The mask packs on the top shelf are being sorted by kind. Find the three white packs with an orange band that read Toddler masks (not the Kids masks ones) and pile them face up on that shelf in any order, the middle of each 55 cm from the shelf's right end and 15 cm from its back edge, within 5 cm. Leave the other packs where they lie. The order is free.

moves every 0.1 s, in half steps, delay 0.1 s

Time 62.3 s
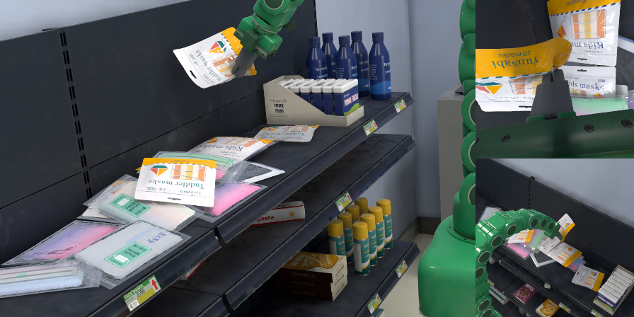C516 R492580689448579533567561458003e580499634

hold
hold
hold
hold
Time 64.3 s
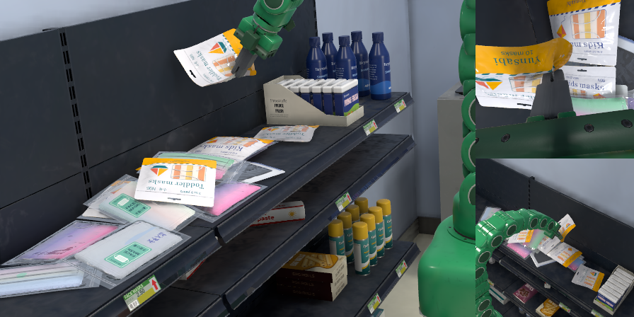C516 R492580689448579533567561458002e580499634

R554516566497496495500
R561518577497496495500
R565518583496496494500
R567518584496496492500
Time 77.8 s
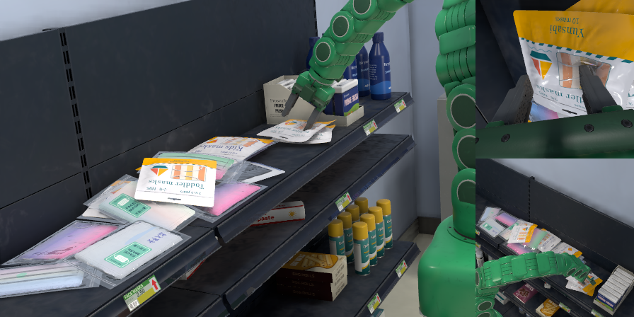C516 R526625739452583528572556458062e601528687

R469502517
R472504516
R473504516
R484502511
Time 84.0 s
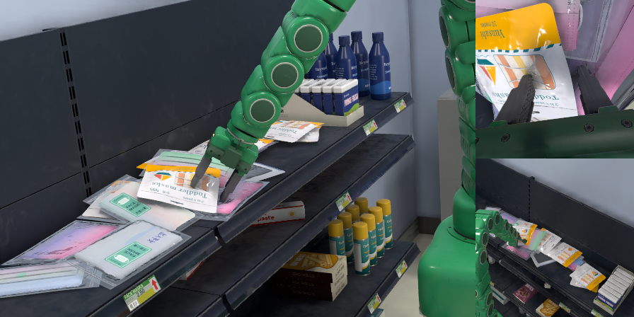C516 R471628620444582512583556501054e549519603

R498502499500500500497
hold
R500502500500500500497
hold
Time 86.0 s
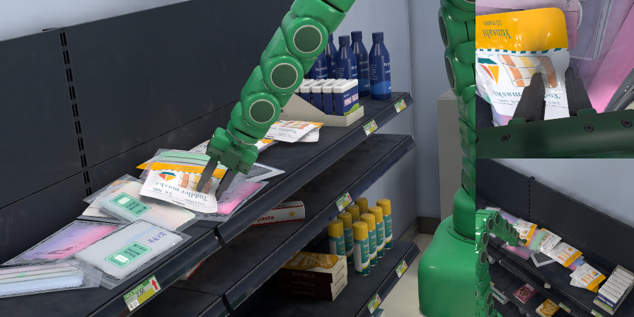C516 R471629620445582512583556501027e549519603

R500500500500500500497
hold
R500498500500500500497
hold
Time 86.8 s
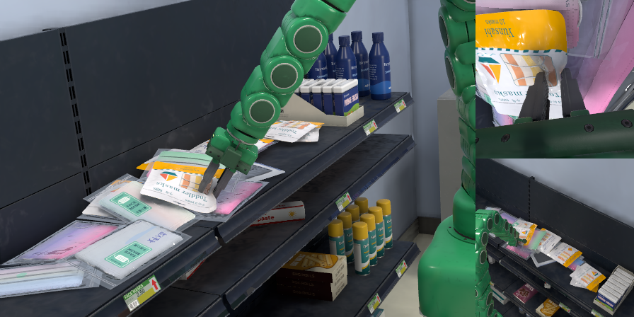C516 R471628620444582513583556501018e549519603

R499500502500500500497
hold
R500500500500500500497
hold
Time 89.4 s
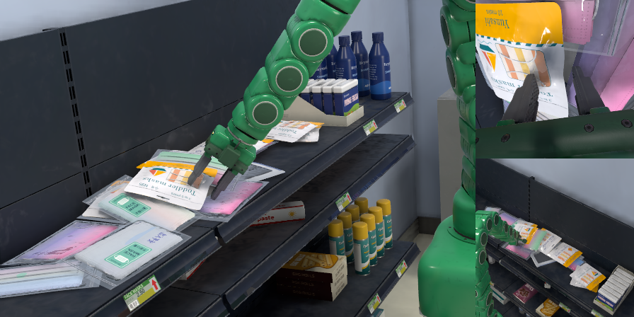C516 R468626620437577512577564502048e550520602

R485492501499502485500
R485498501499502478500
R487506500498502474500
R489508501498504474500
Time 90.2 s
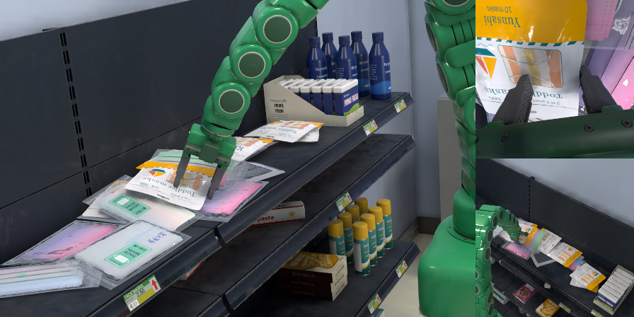C516 R464626620457589512590544499062e540518605

hold
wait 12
R497506501500500494500e487504496
R497512501499502489496
R502510501498502493500
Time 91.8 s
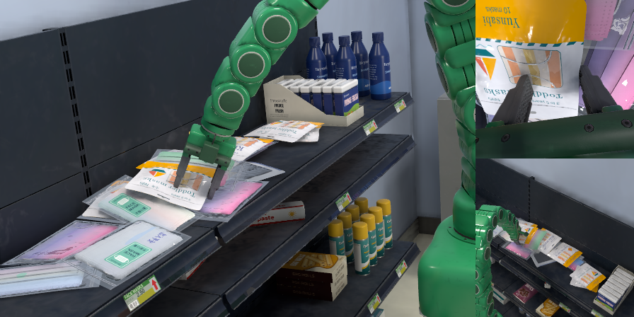C516 R464627620458590512591542499062e539518605

R508506501499500497486
R511504499500500500500
R511504499501500504490
R511504499500500506490
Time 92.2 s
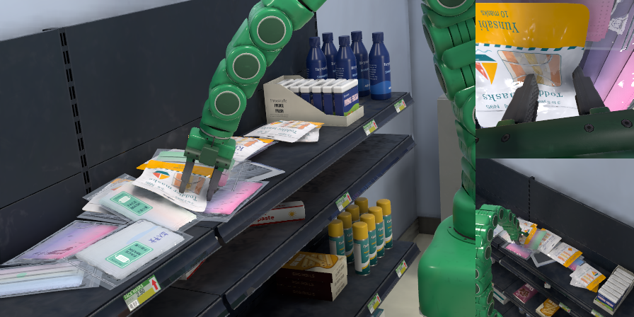C516 R465629620461591512592539498046e538518605

R511502499502498507490
R510502501501498509490
R508502501499500508490
R506502500500500506490
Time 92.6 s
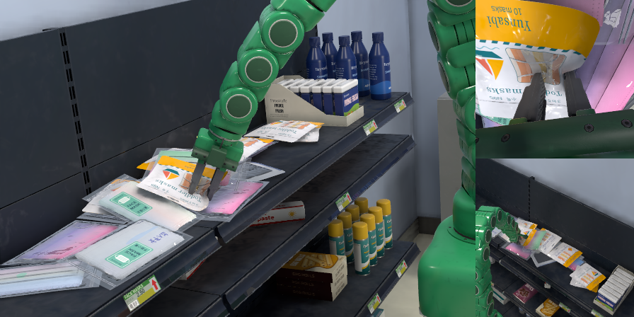C516 R467629620455588512589545499028e542519604

R504502499501500504496
hold
R500500500
hold
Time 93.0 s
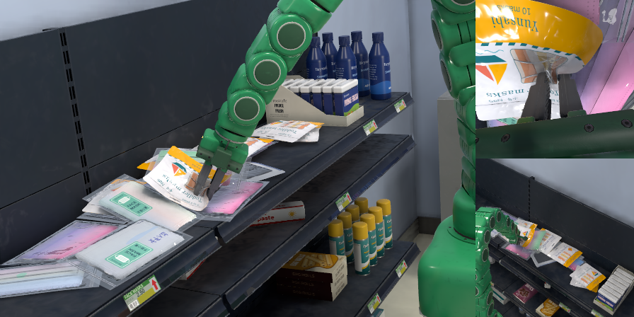C516 R468629620452587512587549499016e544519604

hold
hold
hold
hold
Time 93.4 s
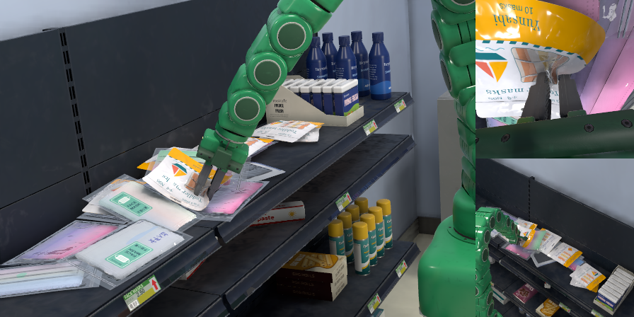C516 R468629620452587512587549499016e544519604

hold
hold
hold
hold
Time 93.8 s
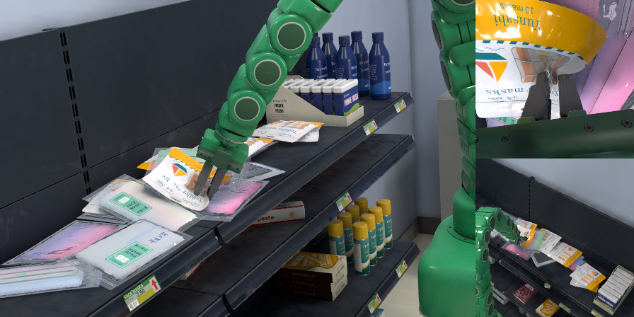C516 R468629620452587512587548499016e544519604

hold
hold
R498500499500500500497
hold
R498498499500500500497
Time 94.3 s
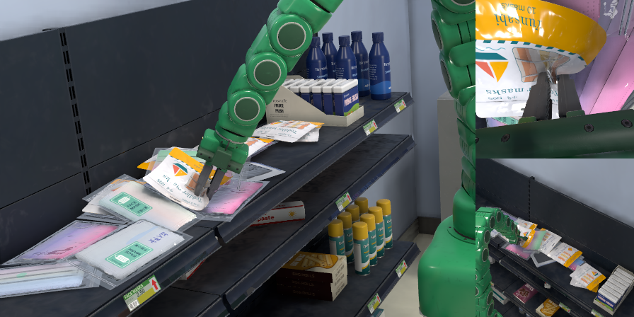C516 R468629620452587513587549499014e544519604

hold
R498500499500500500497
hold
R498500499498500499497
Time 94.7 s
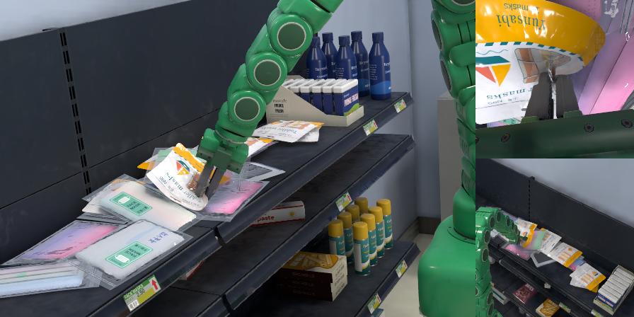C516 R468629620452587513587549500011e544519603

hold
R499500502500500500497
hold
R498500499
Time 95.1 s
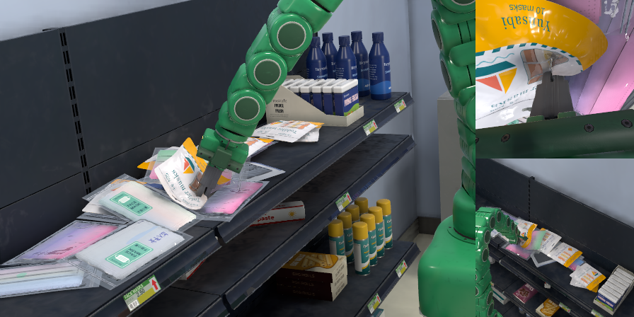C516 R468629620452587512587549500003e544519604

hold
hold
hold
hold
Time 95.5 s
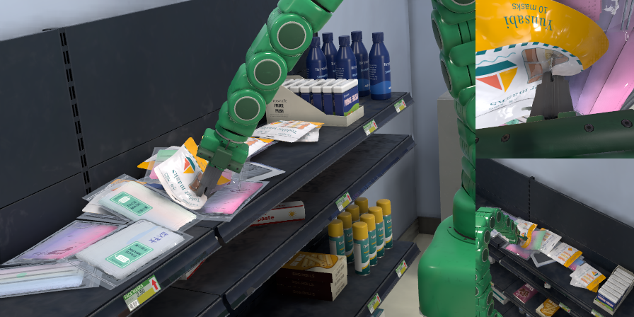C516 R468629620452587512587549500003e544519604

hold
hold
hold
hold
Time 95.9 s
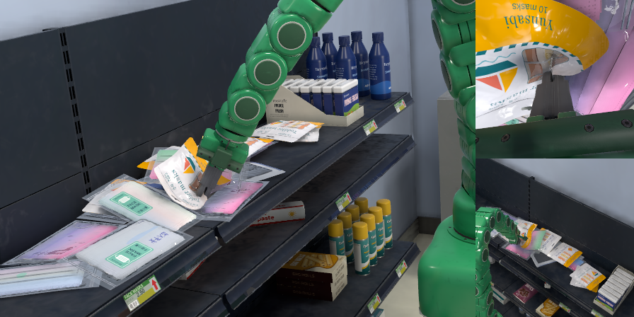C516 R468629620452587512587548500003e544519604

hold
hold
hold
hold
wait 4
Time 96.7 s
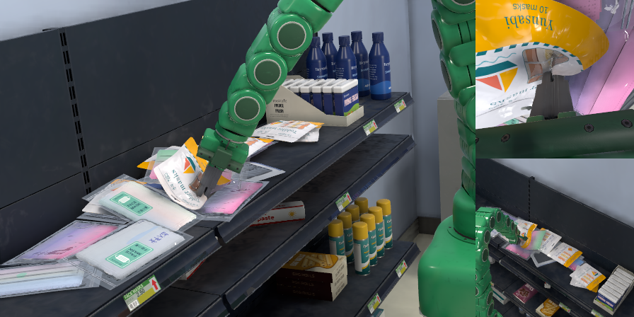C516 R468629620452587512587548500003e544519604

hold
hold
hold
hold
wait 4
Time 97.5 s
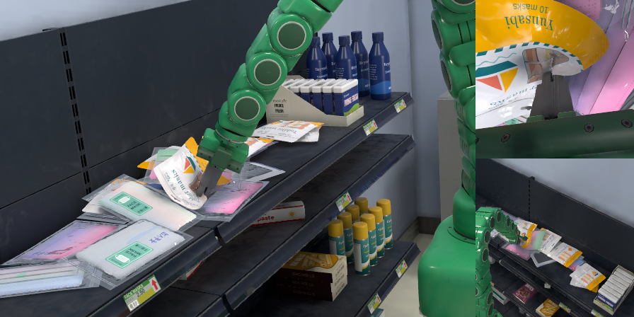C516 R468629620452587512587548500003e544519604

hold
hold
hold
hold
hold
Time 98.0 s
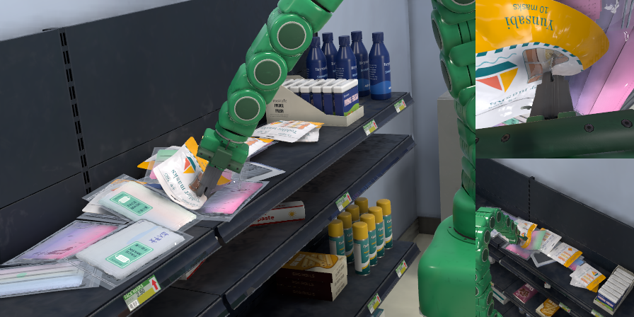C516 R468629620452587512587548500003e544519604

hold
hold
hold
hold
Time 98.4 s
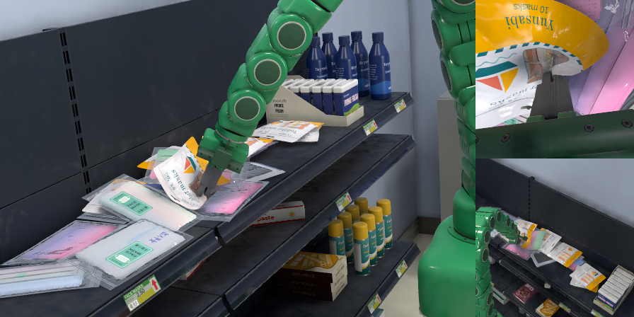C516 R468629620452587512587548500003e544519604

hold
hold
hold
hold
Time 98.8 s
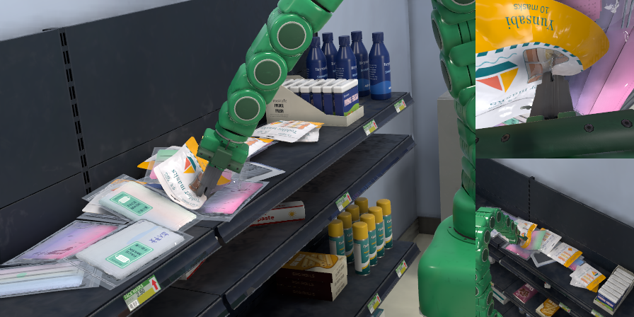C516 R468629620452587512587549500003e544519604

hold
hold
hold
hold
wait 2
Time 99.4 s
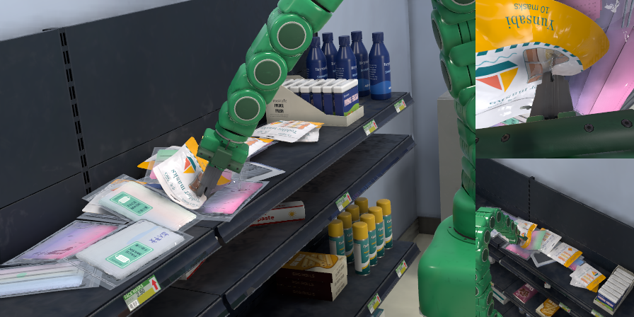C516 R468629620452587512587549500003e544519604

hold
hold
hold
hold
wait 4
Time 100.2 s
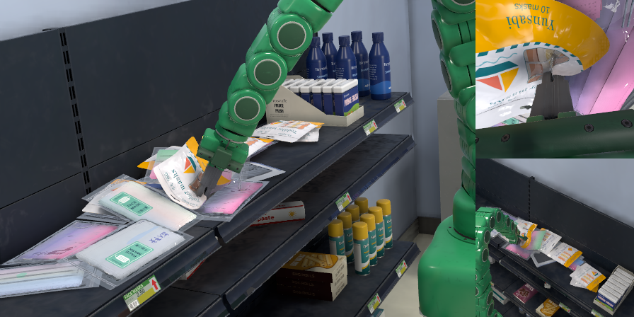C516 R468629620452587512587549500003e544519604

R493474502495500503500
R489446503492500504500
R487432502490500505500
R488428504489500507500
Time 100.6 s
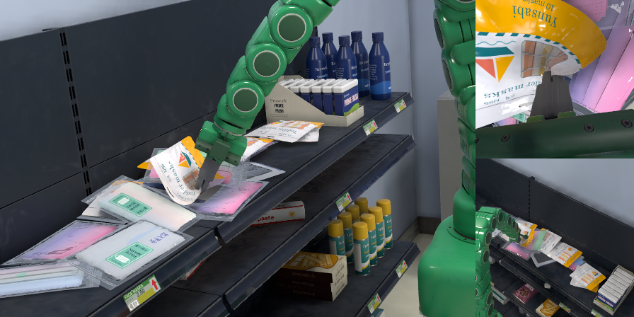C516 R467624620451586510587550498002e547516607

R489424509491504508500
R487420515494508506500
R489414521498514506500
R491412527500520506500
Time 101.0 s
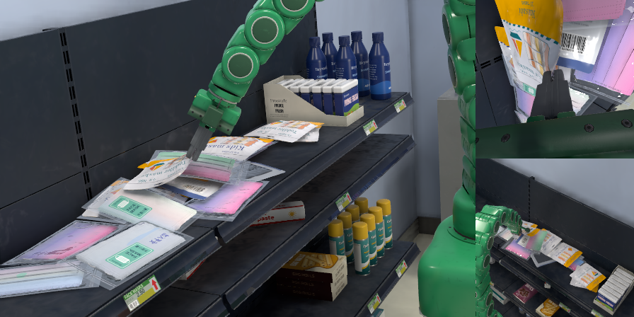C516 R464607622447584506584554492002e554508614

R495416528500520506500
R494422525502518507500
R496440520503514505500
R497460514501510503500e508490477
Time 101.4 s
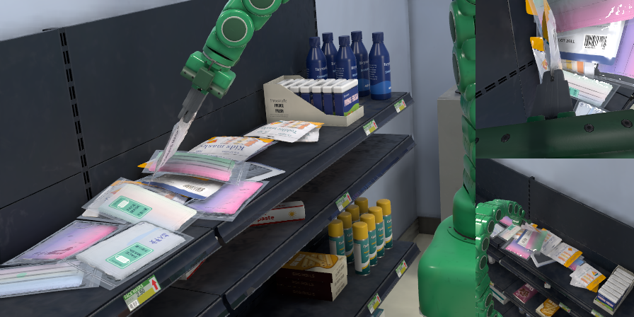C516 R463588628444582514579558480002e560502609

R497478508
hold
hold
hold
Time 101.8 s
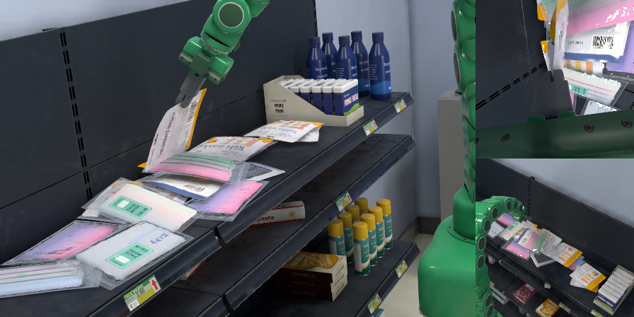C516 R462583630444581517578558477002e561500606

hold
hold
hold
hold
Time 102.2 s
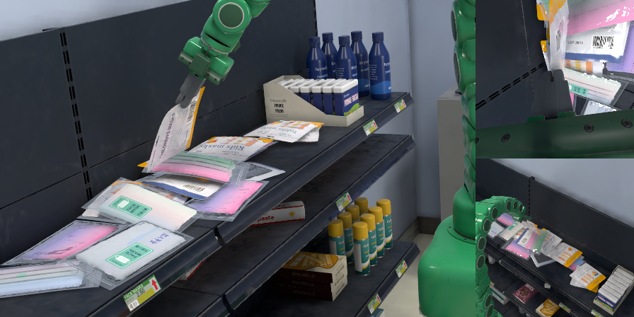C516 R462583630444581517578558477002e561500606

hold
hold
hold
hold
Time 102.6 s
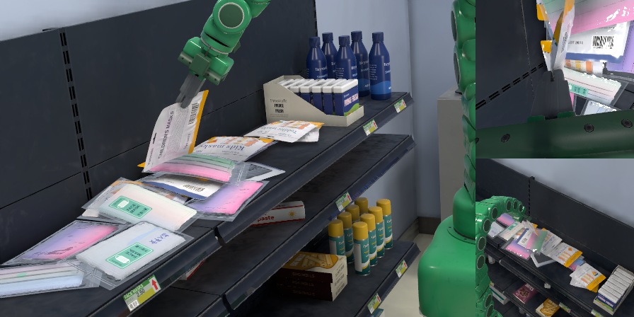C516 R462583630444581517578558477002e561500606

hold
hold
hold
hold
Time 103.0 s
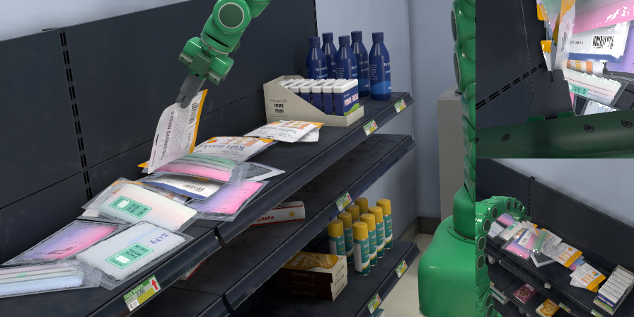C516 R462583630444581517578558477002e561500606

hold
hold
hold
hold
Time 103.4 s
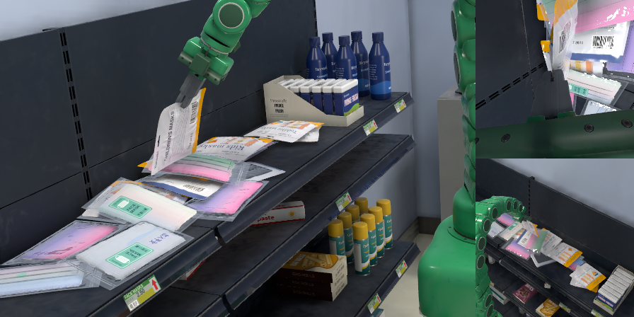C516 R462583630444581517578558477002e561500606

hold
hold
hold
hold
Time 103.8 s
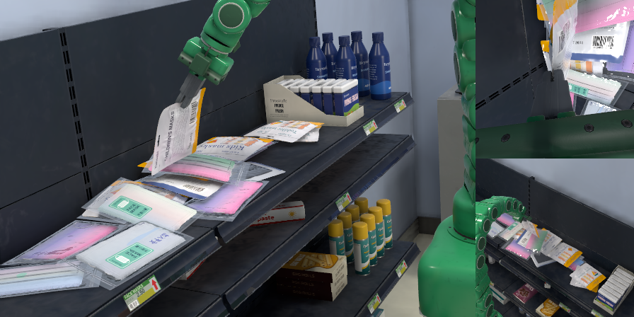C516 R462583630444581517578558477002e561500606

hold
hold
hold
hold
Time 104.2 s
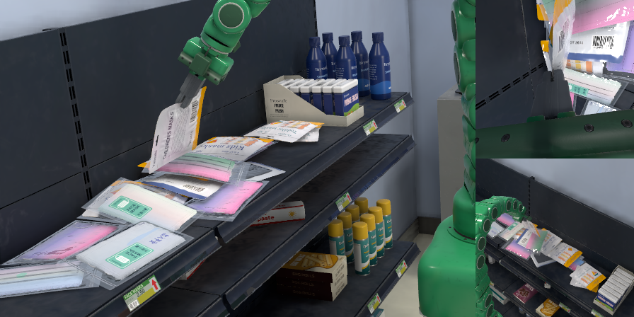C516 R462583630444581517578558477002e561500606

hold
hold
hold
hold
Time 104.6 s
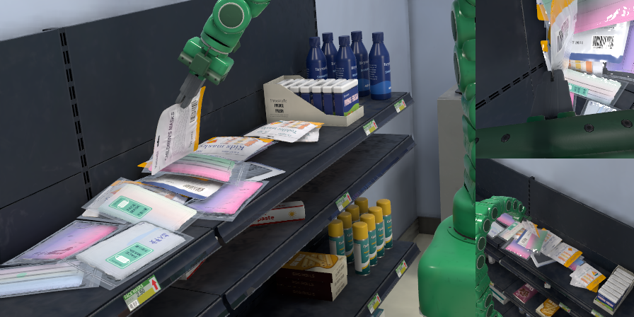C516 R462583630444581517578558477002e561500606

hold
hold
hold
hold
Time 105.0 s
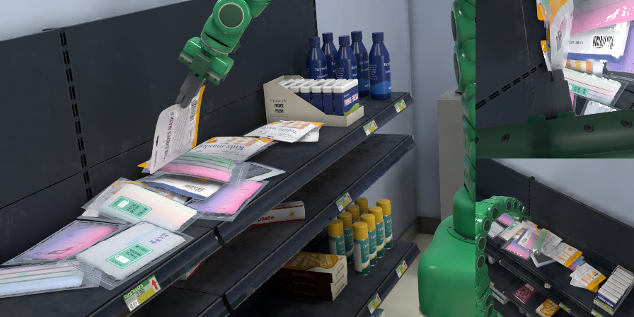C516 R462583630444581517578558477002e561500606

hold
hold
hold
hold
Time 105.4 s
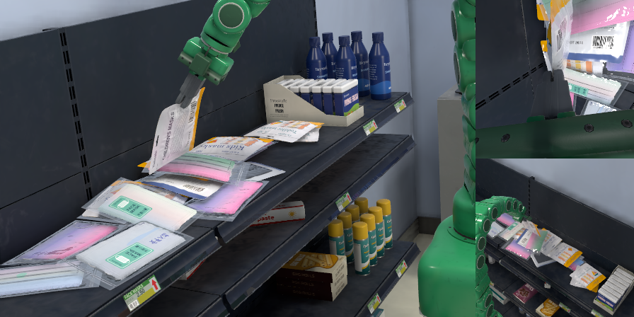C516 R462583630444581517578558477002e561500606

hold
hold
hold
hold
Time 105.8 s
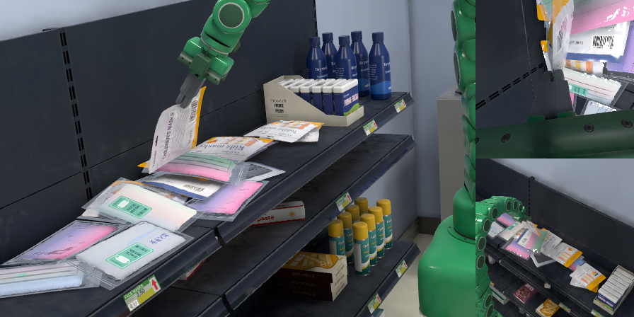C516 R462583630444581517578558477002e561500606

hold
hold
hold
hold
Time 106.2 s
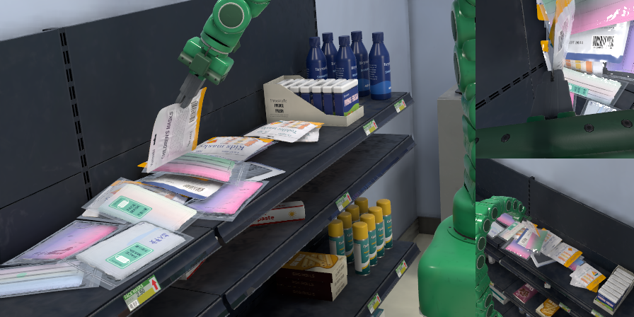C516 R462583630444581517578558477002e561500606

hold
hold
hold
hold
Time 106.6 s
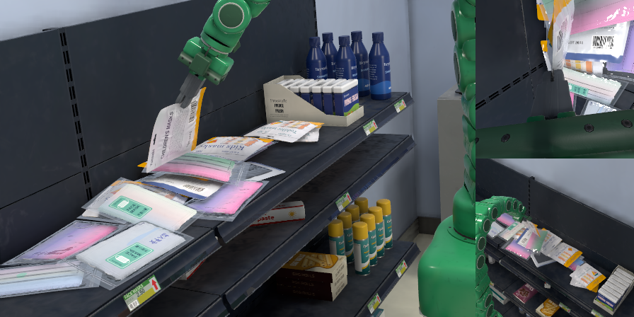C516 R462583630444581517578558477002e561500606

hold
hold
hold
hold
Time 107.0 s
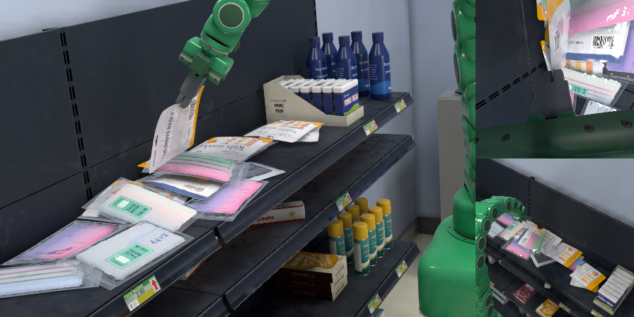C516 R462583630444581517578558477002e561500606

R508480526501506503500
R518460554501512503500
R527456577499514502500
R535462590501514503500
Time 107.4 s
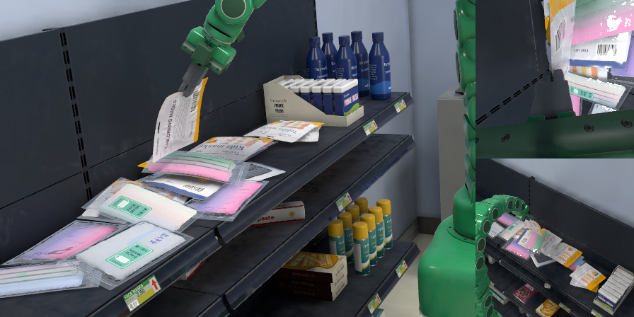C516 R465577637444580520576560473002e563499608

R542474596502514501500
R545488599502512501500
R547500600502510501500
R550506601503508499500
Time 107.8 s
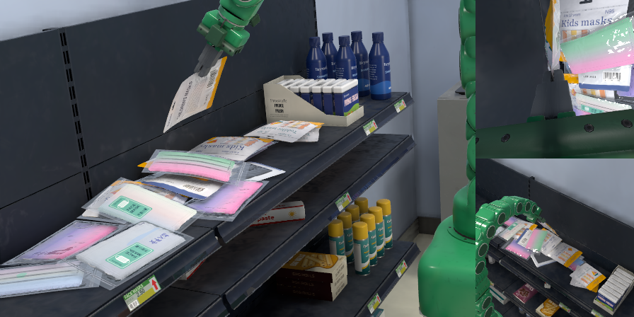C516 R473572659445579525572561466002e570496618

R549506599503508499500
R549506599502510501500
R551508599500510500500
R551508599500510500500
